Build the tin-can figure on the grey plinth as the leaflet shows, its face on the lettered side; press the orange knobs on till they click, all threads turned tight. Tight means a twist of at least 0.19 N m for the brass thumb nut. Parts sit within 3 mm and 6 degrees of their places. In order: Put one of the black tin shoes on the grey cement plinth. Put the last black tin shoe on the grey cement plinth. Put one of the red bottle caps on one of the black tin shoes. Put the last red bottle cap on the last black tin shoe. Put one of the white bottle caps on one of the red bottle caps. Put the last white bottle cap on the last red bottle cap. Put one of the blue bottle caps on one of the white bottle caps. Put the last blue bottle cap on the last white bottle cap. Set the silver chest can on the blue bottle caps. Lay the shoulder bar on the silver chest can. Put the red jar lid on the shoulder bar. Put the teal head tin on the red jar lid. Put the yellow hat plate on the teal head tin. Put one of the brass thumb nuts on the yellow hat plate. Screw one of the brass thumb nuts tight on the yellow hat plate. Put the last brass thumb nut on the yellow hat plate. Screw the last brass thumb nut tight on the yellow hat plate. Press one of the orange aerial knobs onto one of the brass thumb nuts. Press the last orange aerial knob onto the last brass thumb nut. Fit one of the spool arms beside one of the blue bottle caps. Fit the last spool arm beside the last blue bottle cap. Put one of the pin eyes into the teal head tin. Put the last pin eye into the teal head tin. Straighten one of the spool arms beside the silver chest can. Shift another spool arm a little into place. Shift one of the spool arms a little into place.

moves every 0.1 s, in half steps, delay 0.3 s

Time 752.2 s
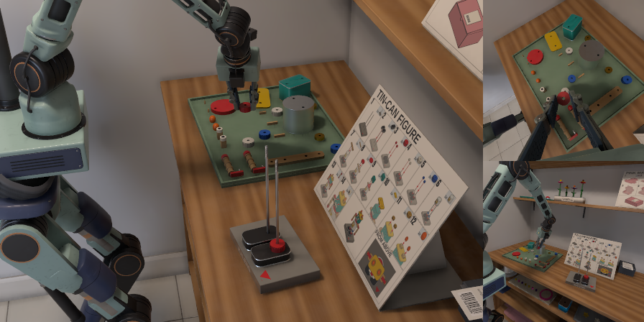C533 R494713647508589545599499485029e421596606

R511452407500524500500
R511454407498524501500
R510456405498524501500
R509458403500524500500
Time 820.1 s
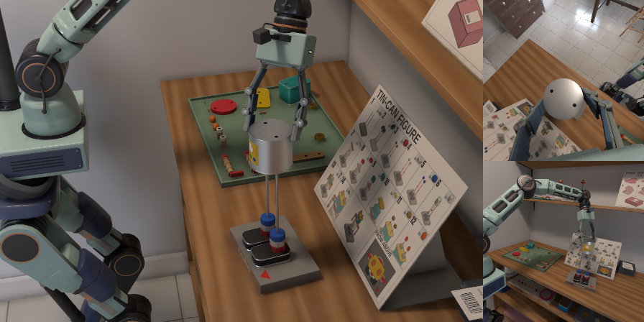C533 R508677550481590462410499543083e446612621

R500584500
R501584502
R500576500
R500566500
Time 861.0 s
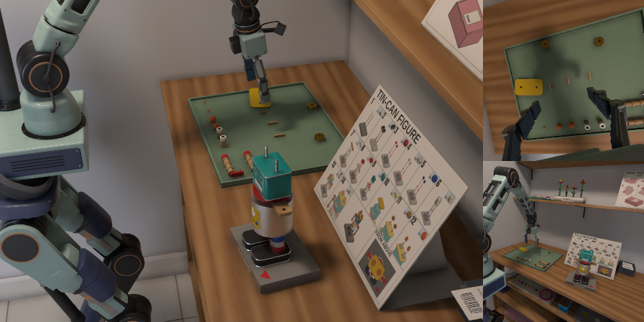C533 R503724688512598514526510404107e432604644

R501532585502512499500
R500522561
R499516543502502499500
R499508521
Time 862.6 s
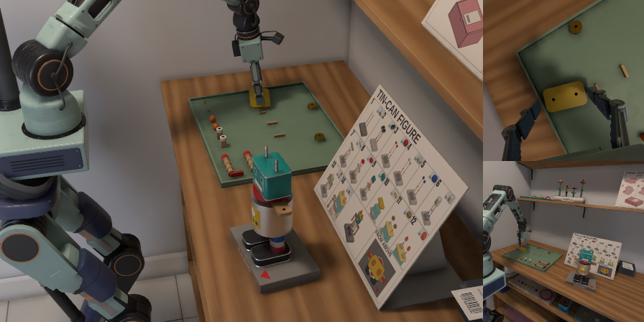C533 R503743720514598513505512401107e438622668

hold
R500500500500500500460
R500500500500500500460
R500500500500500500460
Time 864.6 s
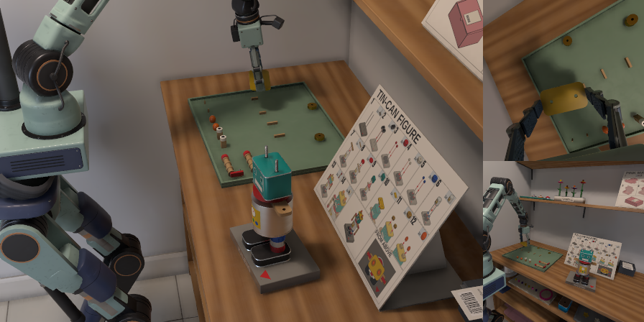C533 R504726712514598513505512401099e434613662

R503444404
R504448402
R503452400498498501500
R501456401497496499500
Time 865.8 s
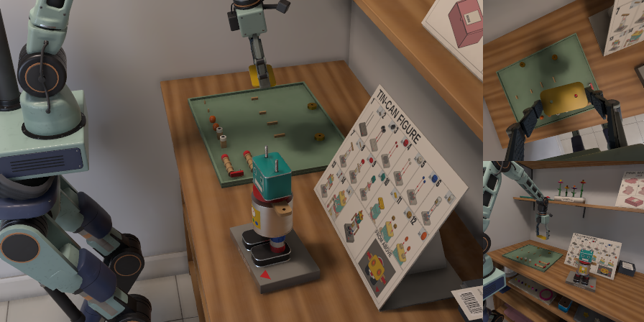C533 R504693648516598511512509401099e415591629

R504474393496494497500
R502476394497494499500
R502478394497494499500
R503478391496494497500
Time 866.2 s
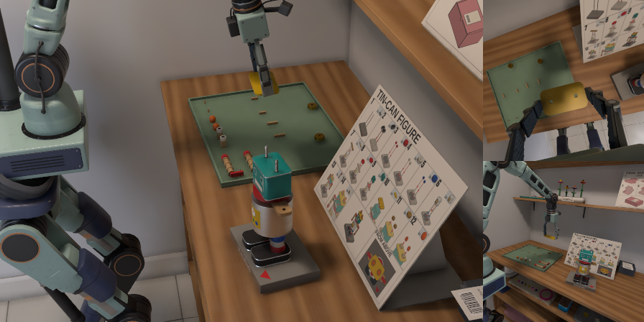C533 R505687625517598510518507402099e411590623

R502480389496492497500
R501482392496492497500
R504482388496494497500
R504486388496494497500
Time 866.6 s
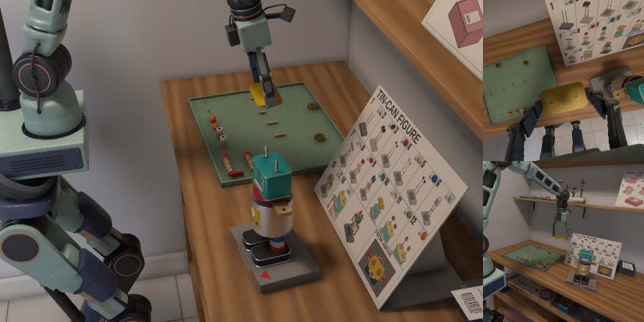C533 R505682602518598509522505403099e411590618

R503488391496494497500
R502492389496494497500
R503494391496494497500
R504502397
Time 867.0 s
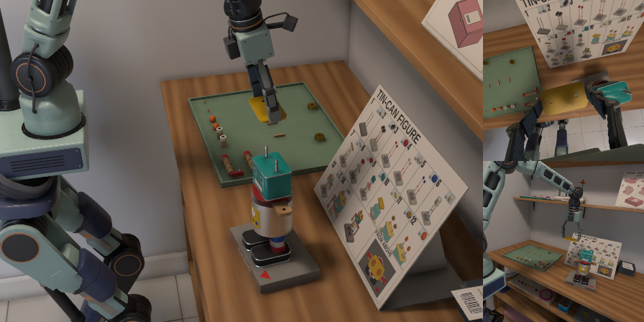C533 R506678578519598508528502404099e415592611

R502508407499498498500
R501516436499498498500
R502520463
R502514486
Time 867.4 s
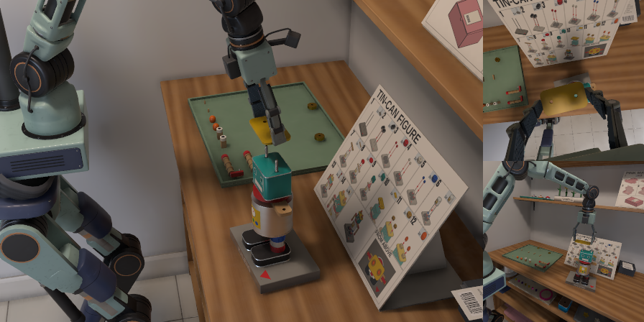C533 R506678555520598507532501405099e422597602

hold
hold
hold
R500500500
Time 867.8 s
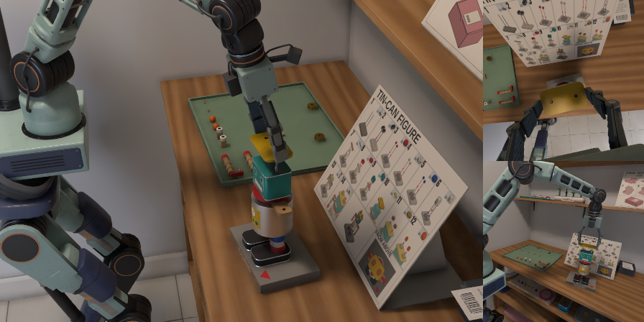C533 R506681548520598507532500405099e425600597

R500504500498500501500
R500508500
R502512499498500501500
R502512499
R500510500
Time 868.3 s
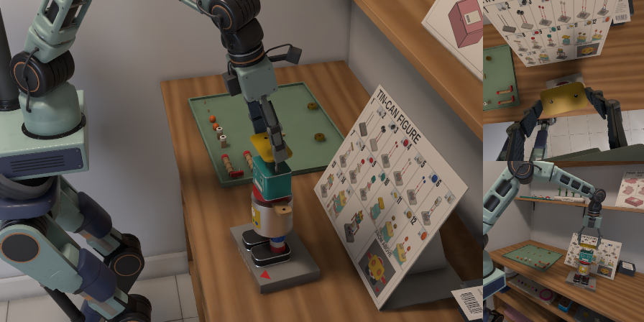C533 R506681548520598507532500405099e425600597

R498508501
R500508500
R500508500
R500510500
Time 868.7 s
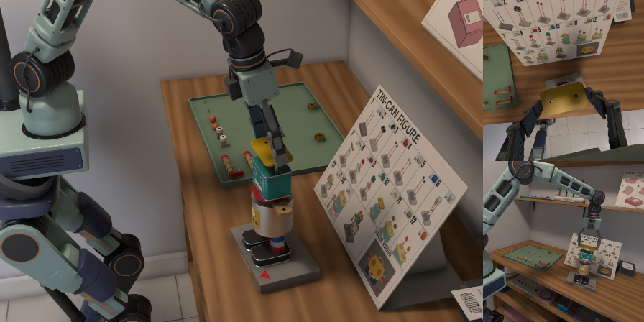C533 R507684548520598506532499405099e425600597

R500510500
hold
hold
hold
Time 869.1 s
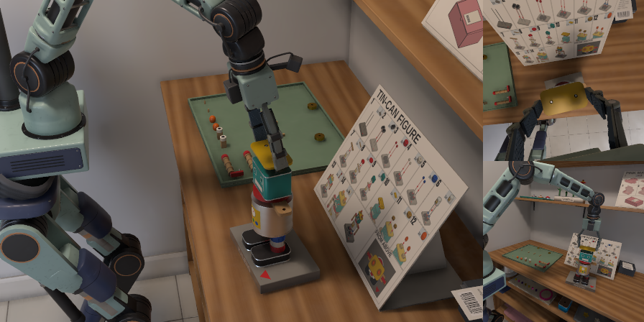C533 R506685548520598506532499405099e425600597

R500510500
R500520500
R500522500
R500516500500500500513
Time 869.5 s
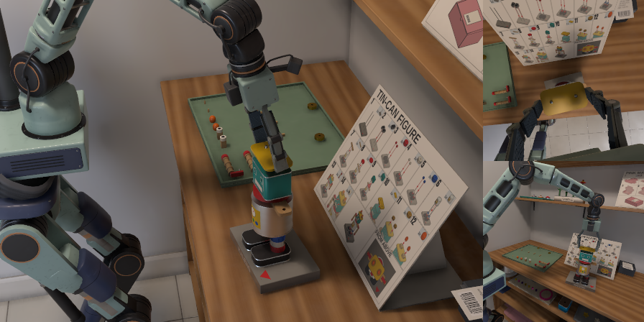C533 R506686548520598506532499405099e426601597

hold
hold
hold
hold
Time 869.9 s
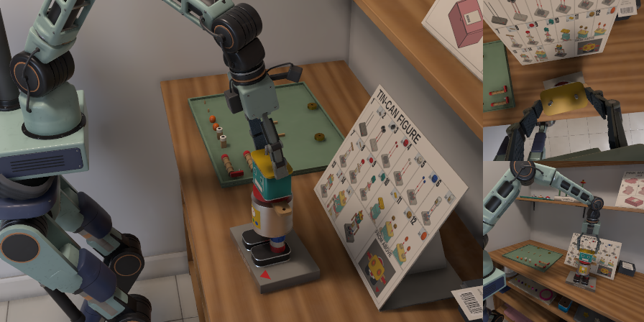C533 R506690548520598506532499405101e426601597

hold
R496482500500500500497
R494460501500500500488
R494438514
R497432533500502500488
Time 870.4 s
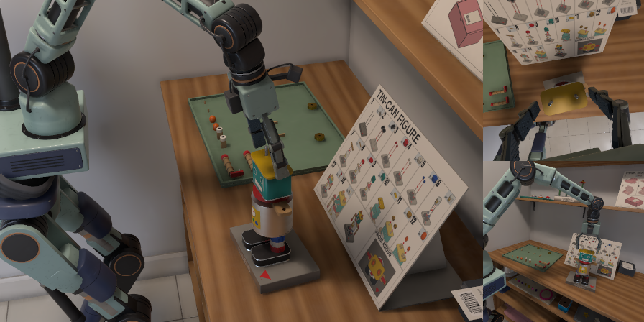C533 R506690548520598506532499405112e426601597

R506448560500504500500
R518476583500506500485
R527506596502508499500
R530526604502508499484
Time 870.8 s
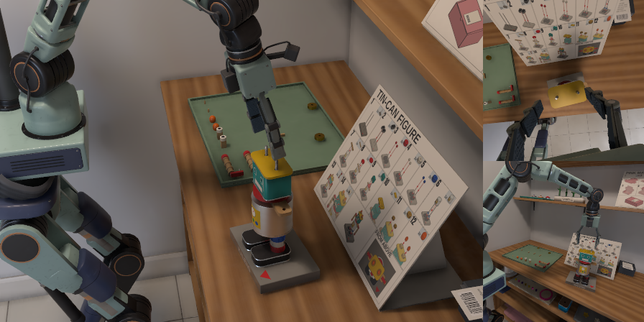C533 R505679551520598506532499405094e423598600

R530540599500508500500
R532548598502508499485
R532552594502508499500
R530554590502510499485
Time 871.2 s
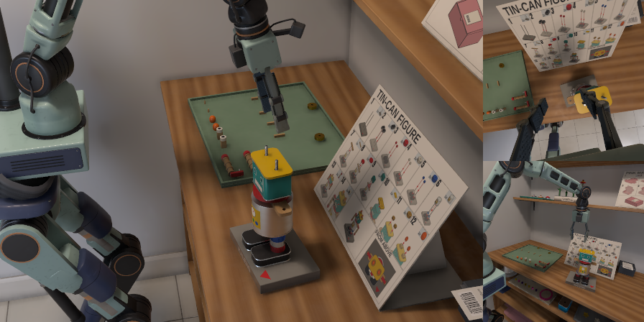C533 R510678570521598505526499404074e420595608

R531560592501510497500
R531562592501508497487
R531560587499508498500
R531562587500508500500
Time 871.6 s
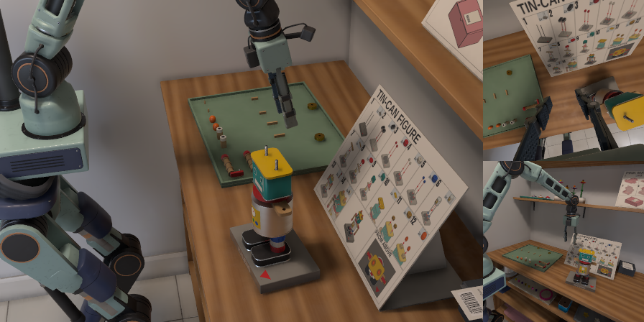C533 R517689591521598504520500402053e423595614

R530562586502508499500
R529564588501510497500
R530564590501510497500
R530562590501508497500
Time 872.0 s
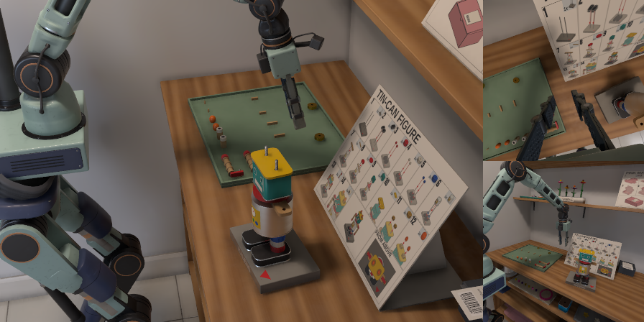C533 R524703610522597502513499401040e430599621

R530560586501508497500
R529562588501508497500
R529560588501508497500
R529556588501508497500
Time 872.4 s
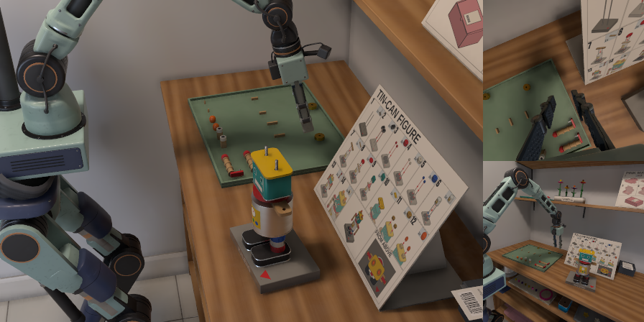C533 R531716629523597501506500400040e438605630

R527550589501506497500
R524544582
R519530560500502500500
R514520540
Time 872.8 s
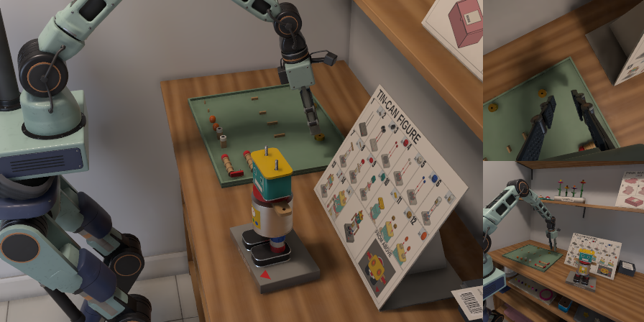C533 R537729648524597500500500400040e446615642

R506508520
R502502508
hold
hold
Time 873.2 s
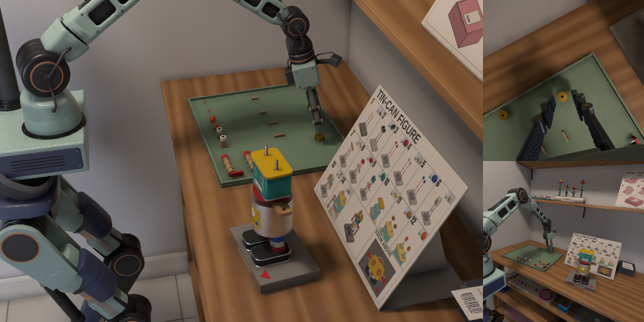C533 R542737662524597499498500400040e451624650

R499512498
R499522498
R499532498502500499500
R502532499
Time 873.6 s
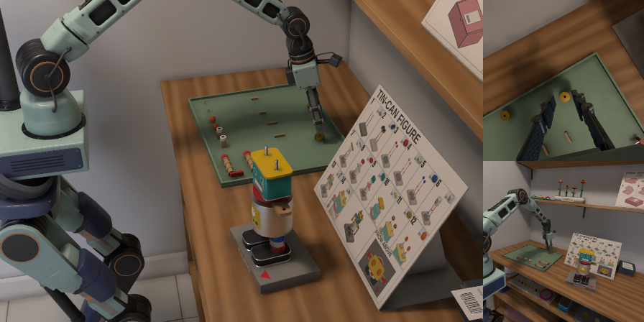C533 R542737663524597500498500400040e451625650

R502526499499500498500
R500516500
hold
hold
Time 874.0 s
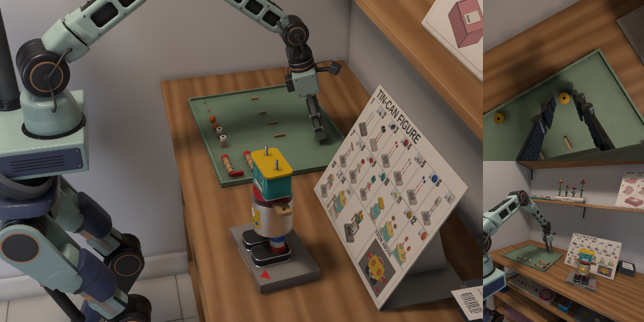C533 R542743663525597501498501400040e452627650

R500500500500500500460
hold
hold
hold
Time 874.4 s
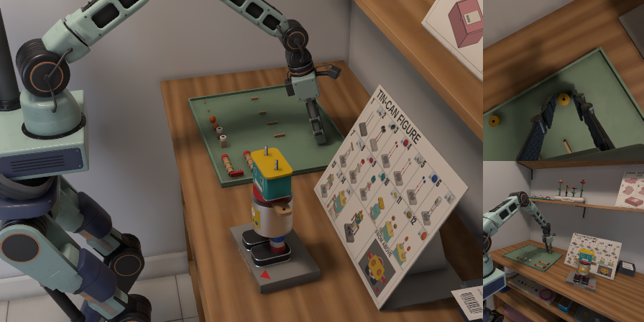C533 R542745663525597500498500400040e453628651

hold
hold
hold
hold
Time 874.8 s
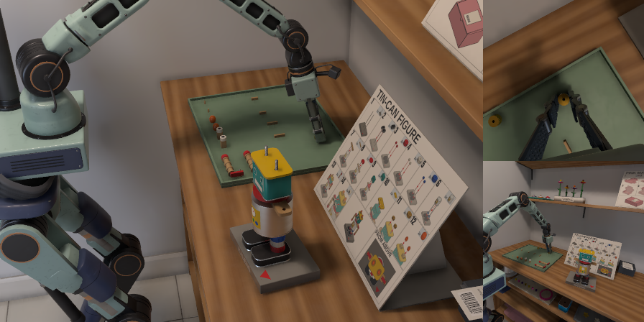C533 R542745663525597500498500400025e453628651

R499482498
R497462495
R490440480500498500500
R481428463
R470424446501496502500
R466428434501494502500
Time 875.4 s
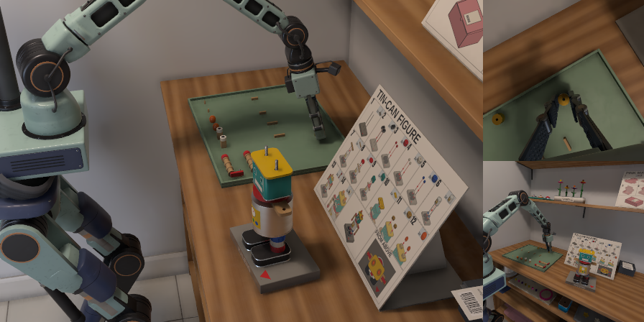C533 R542741663525597500498500400025e451626650

R466434428501494502500
R464436424498494501500
R465440422498492501500
R465442419499492503500
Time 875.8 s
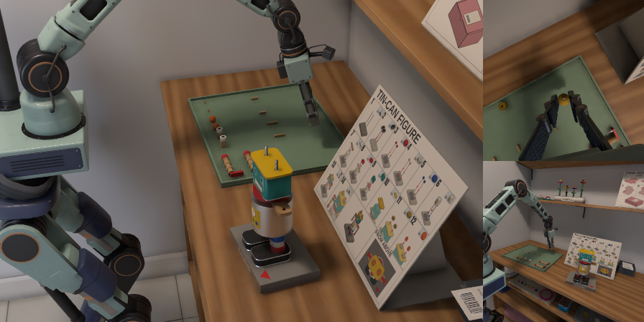C533 R536726652526597501501501400025e444613642

R467444418501492502500e458466461
R466444416501492502500
R468446415498492501500
R472450413498492501500
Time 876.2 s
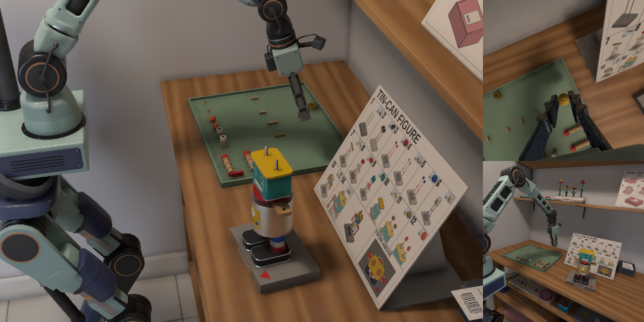C533 R528713635526597502507500400025e434602632

R472452413499492503500
R470452410499492503500
R473452408500492500500
R476454409500492500500
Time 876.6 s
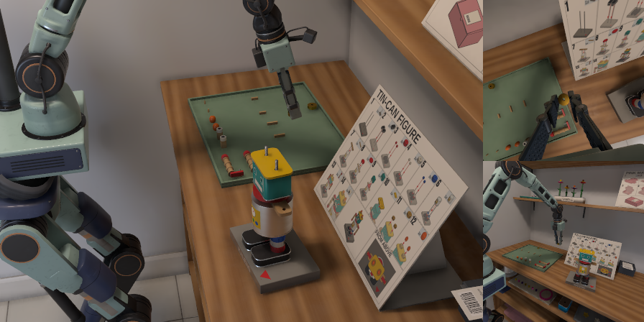C533 R521701617526597504513500401025e425596624

R478458408498492501500
R480458407498492501500
R479460405500492500500
R482462404500492500500
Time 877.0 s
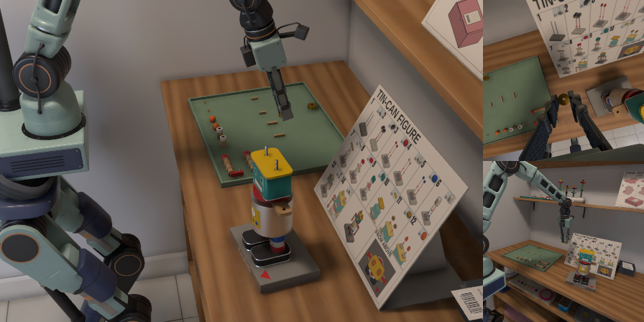C533 R515691597525597505519500402025e419593617

R487466403500492500500
R489470403500492500500
R490474397498494501500
R493480398498494501500
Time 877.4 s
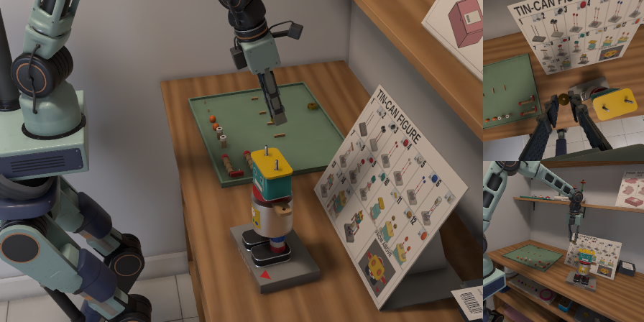C533 R511683579525597506525500403025e418593610

R498490404
R502502416500498500500
R505514444
R503522467499498498500
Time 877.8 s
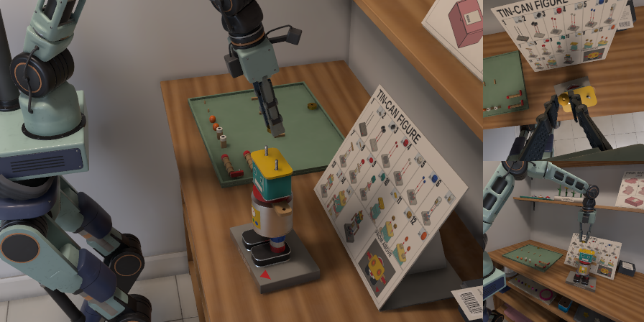C533 R508676555523597507531500405025e422598601

R501514488
R501504497
hold
hold
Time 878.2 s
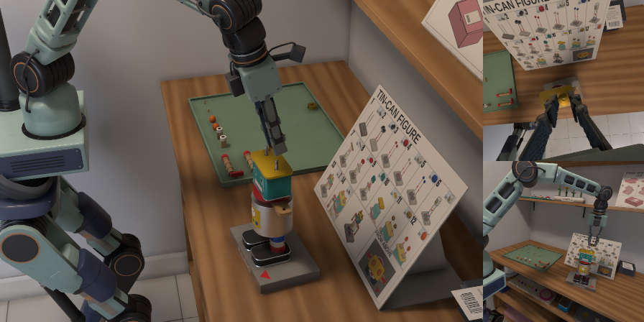C533 R509678541523597508532500405025e427603593

hold
R498504501
R498510501499500498500
R500512500
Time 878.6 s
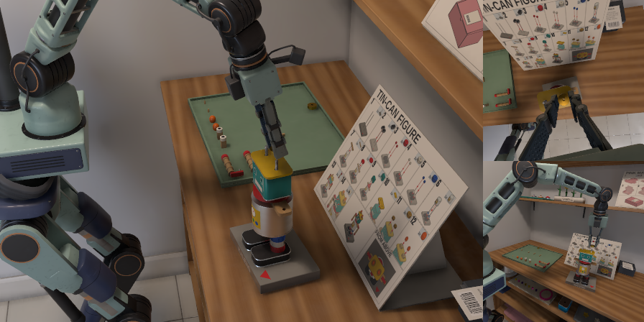C533 R509679541524597508533500405025e427603593

R500510500
R500510500
R500510500
R500510500
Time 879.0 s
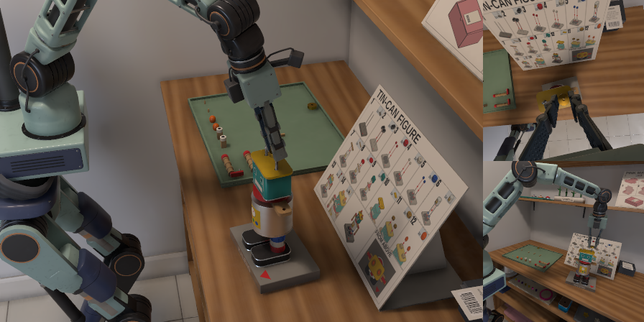C533 R509680541524597507533499405025e427603593

R500512500
R500512500
R500510500
R500508500
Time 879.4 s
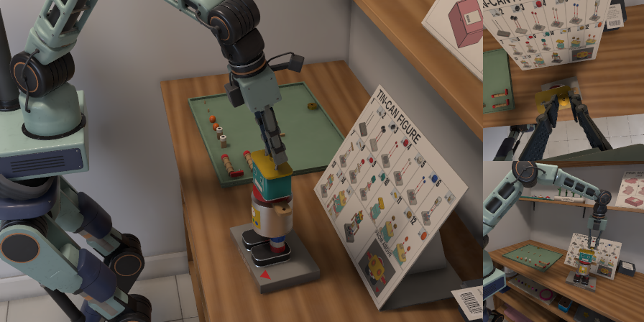C533 R509682541524597507533499405025e427603593

R500510500
R500512500
R500510500
hold
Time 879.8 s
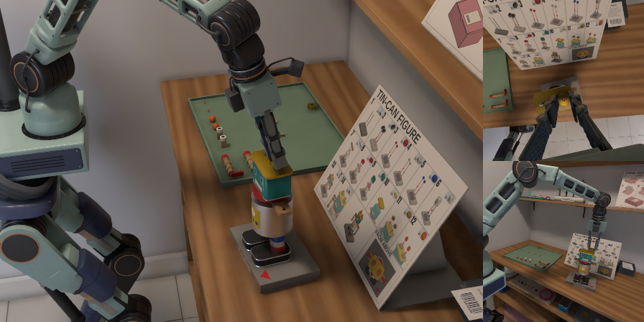C533 R509685541524597507533499405025e427603593

hold
R500506500498502510510
R500504500494500519500
R501504502493500522500
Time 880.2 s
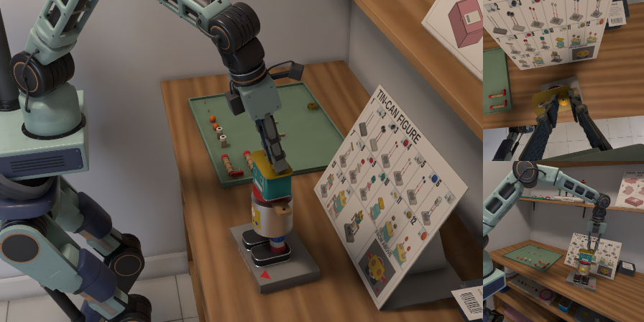C533 R509686541525597507533499405025e427603593

R503500501493500522500
R502500499493500522500
R503502501492496520500
R500500500495476512500
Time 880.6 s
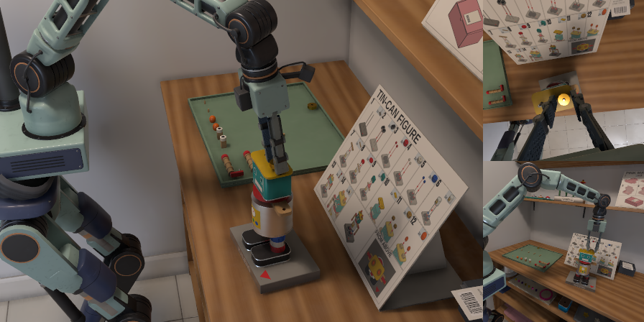C533 R509687541513599504532500405035e432607593

R500500500498454505500
R499500498500430500500
R500502500500410500500
R500500500500402500500
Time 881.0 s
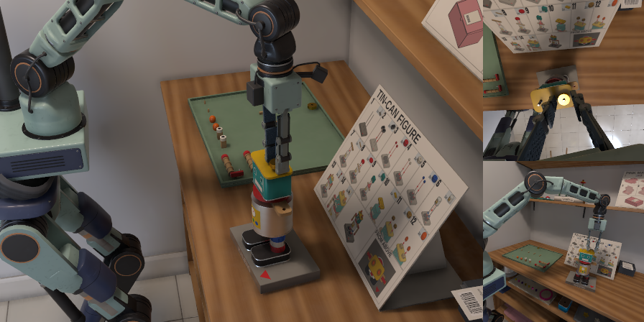C533 R509687541501600500544499410035e439612593

R500500500500400500500
R500500500500400500500
R500498500500402500500
R500500500502400499500
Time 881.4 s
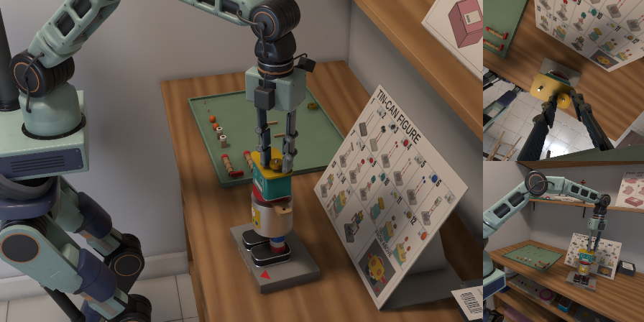C533 R509687541500600500590500456035e437612591

R500500500502406499500
R500500500500418500500
R500500500499444498481
R500500500500492500500
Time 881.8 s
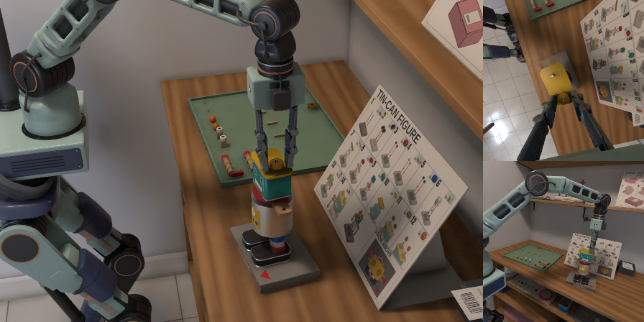C533 R509687541500600500596500528035e435612587

R500500500500538500500e508498512
R503500501500572500500
R500502500500596500500
R500502500500604500500
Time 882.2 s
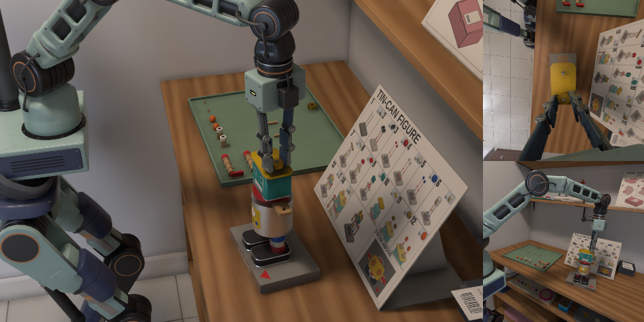C533 R509687541501600500586499551025e434612586

R500500500500604500500
R500502500500606500500
R500502500500604500500
R500502500501606502500
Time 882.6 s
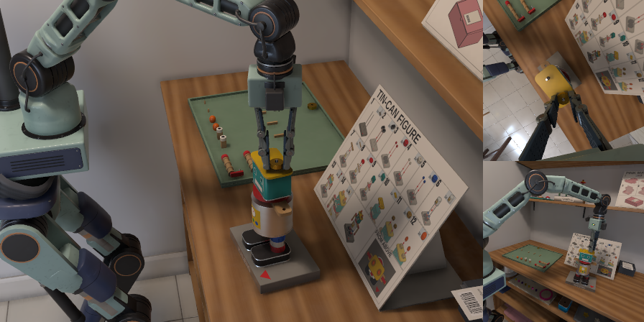C533 R509687541501600500600499494025e436611589

R500502500501606502500
R500502500500602500500
R500502500500602500500
R502502499501604502500
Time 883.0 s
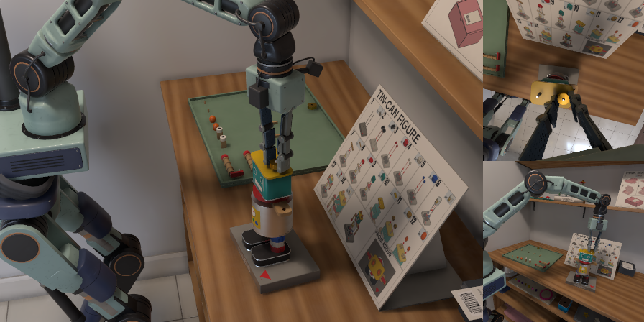C533 R509687541501600500558500418025e438612592

R502502499501604502500
R500500500500604500500
R500500500500606500500
R500500500500604500500
